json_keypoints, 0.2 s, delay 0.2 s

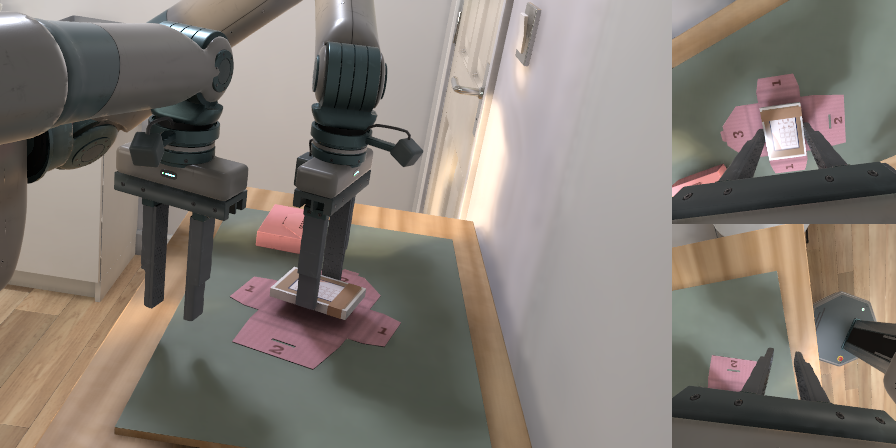R 426 78 62, 1 0 -100, -98 -18 -1, 38. L 503 256 47, 0 0 -100, 18 -98 0, 70. Base. Camera 925 -502 486, -44 81 -38, 84 52 14
{"right": {"points": [424.8, 78.1, 181.8, 454.3, 83.3, 62.0, 397.2, 73.1, 61.5]}, "left": {"points": [502.6, 255.3, 167.2, 510.9, 211.7, 47.0, 494.8, 300.0, 47.4]}, "base": [0.0, 0.0, 0.000]}

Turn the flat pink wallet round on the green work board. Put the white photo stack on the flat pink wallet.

{"right": {"points": [425.1, 78.7, 181.9, 454.1, 83.6, 62.0, 397.1, 73.4, 61.7]}, "left": {"points": [502.6, 256.4, 161.4, 510.7, 213.0, 41.5, 494.9, 299.3, 41.3]}, "base": [0.0, -0.1, 0.000]}
